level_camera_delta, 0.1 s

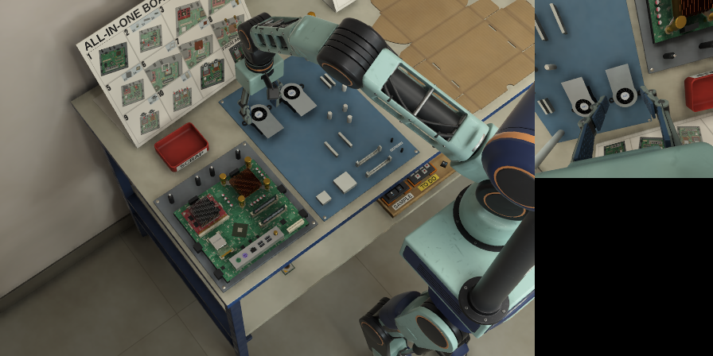R -41 1465 964, -1 100 0, -80 -1 -60, 70. Base. Camera 1521, -2 88 47, 100 2 0

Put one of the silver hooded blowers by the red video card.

R500502500 B500500500
